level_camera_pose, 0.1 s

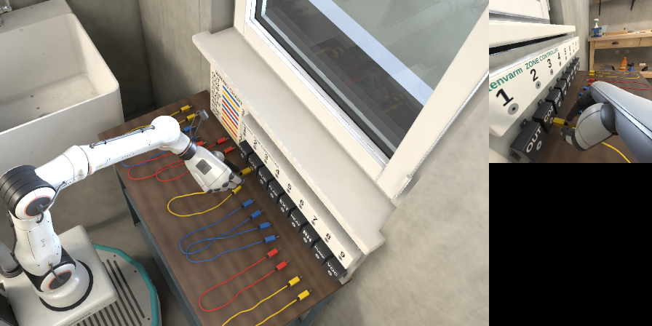R 57 1181 742, 55 77 34, 53 0 -85, 7, tips 23 46 176, 22 86 178, 10 62 96, -14 58 85, -31 57 77. Base. Camera 1248, 5 83 55, 100 -7 0
R514795435555577534553500415007t500500500i500500500m500500500r500500500l500500500 B500500500

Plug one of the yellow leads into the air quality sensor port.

R514795435555577534553500415001t498504500i500496500m499500509r500498508l502499508
